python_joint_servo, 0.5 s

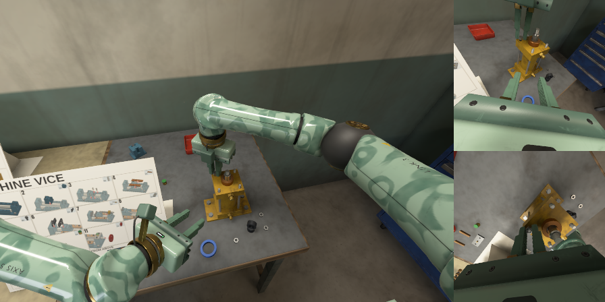R joints 77 16 -78 78 110 -114 -46, 512 -68 171, -1 0 -100, -59 -80 1, 12. L joints 88 32 -129 136 4 -72 -57, 367 15 174, 62 -62 -49, -70 -71 1, 36. Torso joints 400. Base. Head -13 44. Camera 128 -18 621, 71 -16 -69, -22 -98 0
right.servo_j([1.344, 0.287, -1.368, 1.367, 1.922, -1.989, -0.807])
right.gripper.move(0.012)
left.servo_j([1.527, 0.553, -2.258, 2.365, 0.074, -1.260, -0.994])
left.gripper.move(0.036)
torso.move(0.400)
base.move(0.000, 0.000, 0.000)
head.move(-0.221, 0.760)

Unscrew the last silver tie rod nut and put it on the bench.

right.servo_j([1.260, 0.267, -1.244, 1.378, 1.890, -2.119, -1.911])
right.gripper.move(0.008)
left.servo_j([1.526, 0.552, -2.258, 2.368, 0.075, -1.265, -0.994])
